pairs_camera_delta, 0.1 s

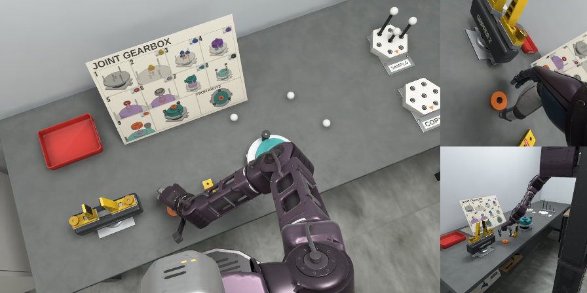R -135 168 1156, 1 32 95, -79 -58 21, 57, tips 12 5 104, 20 74 105, 5 74 105, -8 34 55, -18 33 50. Base. Camera 1207, 0 -32 -95

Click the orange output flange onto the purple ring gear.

position x=+0 y=+2 z=+4 grip=+1 thumb thumb_x=+0 thumb_y=+0 thumb_z=+0 index index_x=+0 index_y=+0 index_z=+0 middle middle_x=+0 middle_y=+0 middle_z=+0 ring ring_x=+0 ring_y=+0 ring_z=+0 little little_x=+0 little_y=+0 little_z=-1 | base forward=+0 left=+0 turn_left=+0.0
